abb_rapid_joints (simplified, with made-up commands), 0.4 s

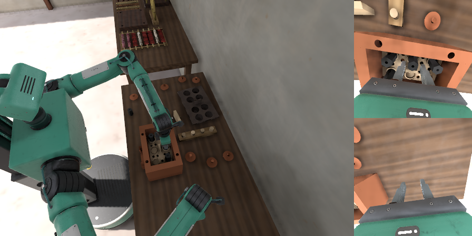R joints 123 78 -120 106 -83 90 -143, 504 -490 926, 0 1 -100, -18 -98 -1, 40. L joints 104 -1 -104 88 105 -76 76, 509 -138 886, 0 -1 -100, -18 -98 1, 40. Torso joints 525. Base. Camera 393 -575 1788, 22 52 -83, 92 -39 0
T_ROB_R: MoveAbsJ [123.0,77.8,-120.0,106.3,-82.9,90.1,-143.0], v10, fine, tool0;
T_ROB_R: g_MoveTo 40.1;
T_ROB_L: MoveAbsJ [104.1,-0.9,-104.0,88.3,104.8,-76.1,75.6], v10, fine, tool0;
T_ROB_L: g_MoveTo 40.1;
Set_torso [524.9];
Set_base [0.0,0.0,0.0];

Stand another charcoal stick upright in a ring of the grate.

T_ROB_R: MoveAbsJ [123.0,77.7,-120.0,106.3,-82.8,90.2,-143.0], v10, fine, tool0;
T_ROB_L: MoveAbsJ [106.2,2.0,-102.1,90.0,106.4,-78.5,66.2], v100, fine, tool0;
T_ROB_L: g_MoveTo 50.1;
